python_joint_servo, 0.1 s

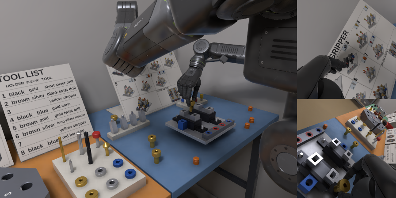R joints 48 19 -49 70 81 -87 -78, 462 -64 93, 0 1 -100, -38 93 1, 12, tips 14 28 125, 16 64 125, 6 45 70, -10 42 62, -22 40 56. L joints 63 8 -35 60 36 -76 2, 660 83 252, 0 0 -100, -91 42 0, 96, tips 15 12 123, 21 -106 124, 4 -106 125, -13 -107 122, -28 -104 102. Torso joints 396. Base. Camera -187 456 425, 84 -42 -36, -46 -88 -4
right.servo_j([0.838, 0.327, -0.849, 1.218, 1.418, -1.513, -1.357])
right.gripper.move(0.012)
right.move_thumb(0.014, 0.028, 0.125)
right.move_index(0.016, 0.064, 0.125)
right.move_middle(0.006, 0.045, 0.070)
right.move_ring(-0.010, 0.042, 0.062)
right.move_little(-0.022, 0.040, 0.056)
left.servo_j([1.106, 0.143, -0.603, 1.054, 0.630, -1.324, 0.029])
left.gripper.move(0.096)
left.move_thumb(0.015, 0.012, 0.123)
left.move_index(0.021, -0.106, 0.124)
left.move_middle(0.004, -0.106, 0.125)
left.move_ring(-0.013, -0.107, 0.122)
left.move_little(-0.028, -0.104, 0.102)
torso.move(0.396)
base.move(0.000, 0.000, 0.000)

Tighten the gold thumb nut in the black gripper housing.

right.servo_j([0.836, 0.330, -0.849, 1.222, 1.418, -1.514, -1.353])
right.gripper.move(0.016)
right.move_thumb(0.015, 0.024, 0.125)
right.move_index(0.015, 0.069, 0.125)
right.move_little(-0.021, 0.040, 0.056)
